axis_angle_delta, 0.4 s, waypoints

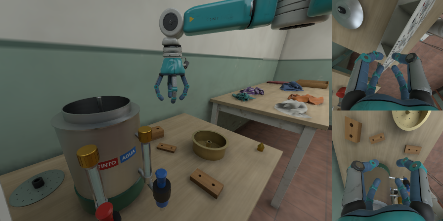R 513 -281 283, 0 0 -100, -91 41 0, 55, tips 0 -34 123, 34 0 123, 0 34 123, -34 0 123. L 354 351 332, 0 -1 -100, -10 -99 1, 30, tips 0 22 123, 22 0 123, 0 -22 123, -22 0 123. Base. Camera 156 -47 393, 80 -48 -35, -51 -86 0

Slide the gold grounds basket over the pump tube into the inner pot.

right position: -1.5 -11.7 -8.7; rotation: 0.13 0.13 0.98 0.8; gripper: 5.5; thumb: 0.0 0.0 0.0; index: 0.0 0.0 0.0; middle: 0.0 0.0 0.0; ring: 0.0 0.0 0.0
left position: 0.0 0.0 0.0; gripper: 3.0; thumb: 0.0 0.0 0.0; index: 0.0 0.0 0.0; middle: 0.0 0.0 0.0
base: 0.0 0.0 0.0
